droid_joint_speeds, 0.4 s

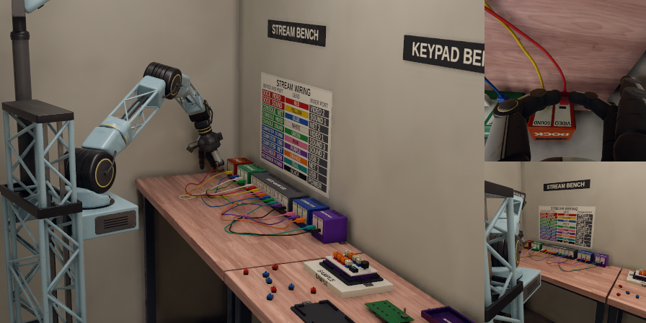R joints -26 57 15 62 -31 51 -28, 868 473 47, 32 -3 -95, 19 98 4, 12, tips 0 -19 158, 30 106 171, 0 16 160, -30 95 176. Torso joints 469. Base. Camera -899 -2158 818, 57 79 -23, 81 -58 1

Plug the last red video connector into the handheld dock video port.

[-0.02, 0.05, -0.02, -0.09, 0.01, 0.07, 0.03, 1.00, 0.000, 0.000, 0.000, 0.000, 0.000, 0.000, 0.000, 0.000, 0.000, 0.000, 0.000, 0.000, 0.000, 0.000, 0.000, 0.000]
